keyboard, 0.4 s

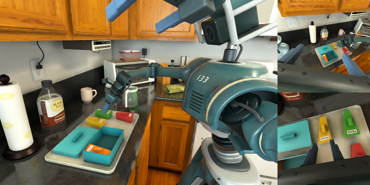R -170 368 756, -49 86 12, 23 0 97, 35. L 4 -30 300, -67 41 61, 71 11 70, 110. Base. Camera 1398, 1 33 94, 100 -2 0

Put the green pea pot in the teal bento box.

R> a8 f1 w84 j1
